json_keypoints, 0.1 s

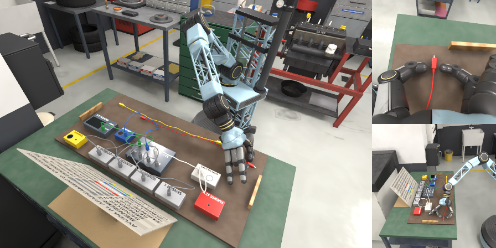R 556 642 23, -20 69 -69, 92 37 12, 23, tips 0 -25 158, 30 125 157, 0 22 160, -30 123 158. Base. Camera 1082 889 704, -44 -58 -68, -83 56 5
{"arm": {"points": [579.5, 558.6, 105.9, 536.1, 633.8, 20.3, 576.0, 650.1, 25.3], "thumb": [0.0, -24.6, 158.1], "index": [30.3, 124.8, 156.9], "middle": [0.0, 22.0, 160.5], "ring": [-30.3, 123.4, 158.2]}, "base": [0.0, 0.0, 0.000]}

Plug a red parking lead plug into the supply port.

{"arm": {"points": [579.6, 558.1, 105.3, 536.4, 633.3, 19.6, 576.4, 649.6, 24.7], "thumb": [0.0, -24.5, 158.2], "index": [30.3, 125.9, 156.4], "middle": [0.0, 22.1, 160.4], "ring": [-30.3, 125.3, 156.4]}, "base": [0.1, 0.0, 0.000]}
